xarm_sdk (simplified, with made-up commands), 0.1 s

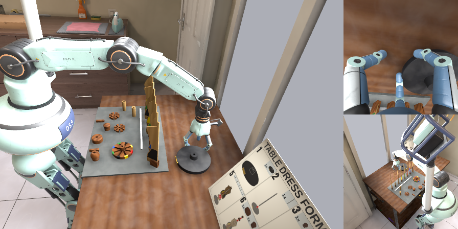R 670 -38 16, 0 0 -100, -27 -96 0, 67, tips 0 -43 146, 37 18 146, -37 17 146. Base. Camera 497 -735 717, 5 79 -61, 100 -1 7
arm.set_servo_cartesian([670.4, -38.3, 15.8, 180.0, -0.2, -15.5])
arm.set_gripper_position(402)
arm.move_thumb(0.0, -42.5, 146.5)
arm.move_index(36.8, 18.4, 146.1)
arm.move_middle(-37.2, 17.5, 146.2)
base.move(0.0, 0.0, 0.0)

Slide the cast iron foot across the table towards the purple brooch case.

arm.set_servo_cartesian([670.2, -53.5, 15.8, 180.0, -0.2, -17.0])
arm.set_gripper_position(409)
arm.move_thumb(0.0, -41.6, 145.8)
arm.move_index(36.4, 21.1, 146.4)
arm.move_middle(-36.3, 21.3, 146.5)
base.move(0.0, 0.1, 0.0)
